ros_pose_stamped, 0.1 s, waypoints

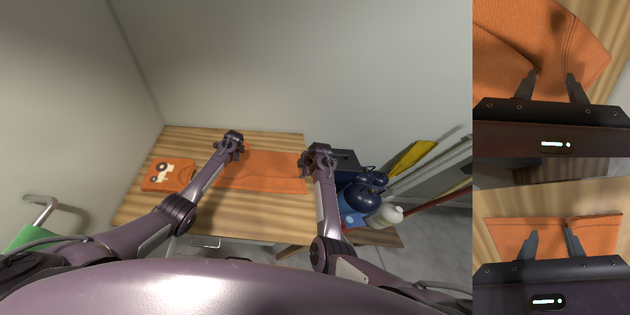R 593 -284 477, 18 0 -98, -98 1 -18, 43. L 670 55 482, 36 0 -93, 93 -1 36, 50. Base. Head 5 52. Camera 133 5 1154, 61 5 -79, 9 -100 0
right_pose: {position: {x: 0.5928, y: -0.2836, z: 0.4771}, orientation: {x: -0.702, y: 0.706, z: -0.065, w: 0.066}}
right_gripper: {position: 0.0434}
left_pose: {position: {x: 0.6699, y: 0.0551, z: 0.4823}, orientation: {x: 0.698, y: 0.693, z: 0.128, w: 0.129}}
left_gripper: {position: 0.0499}
base: {forward: 0.0000, left: 0.0000, turn_left: 0.000}
head: {pan: 0.088, tilt: 0.907}

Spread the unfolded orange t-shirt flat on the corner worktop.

right_pose: {position: {x: 0.6052, y: -0.2835, z: 0.4988}, orientation: {x: -0.701, y: 0.705, z: -0.074, w: 0.072}}
left_pose: {position: {x: 0.6780, y: 0.0588, z: 0.5043}, orientation: {x: 0.694, y: 0.689, z: 0.147, w: 0.148}}
base: {forward: -0.0001, left: 0.0007, turn_left: 0.001}
head: {pan: 0.090, tilt: 0.907}
